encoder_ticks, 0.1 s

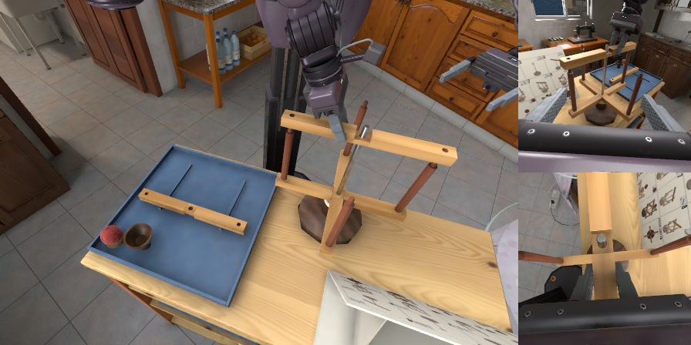R joints 100 42 -91 121 -64 1 -72, 441 -15 329, 21 41 -89, 89 -45 0, 30. L joints 74 111 -94 119 -18 59 -125, 376 293 360, 30 -92 -26, -95 -31 0, 110. Torso joints 884. Base. Camera 830 -241 690, -63 9 -77, 13 99 1
3186,2523,1008,3423,1318,2059,1232,30,2887,3313,980,3403,1842,2717,621,110,884,0,0,2048

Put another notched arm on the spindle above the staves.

3166,2526,1013,3424,1320,2043,1222,0,2885,3311,976,3401,1844,2716,618,110,887,0,0,2048
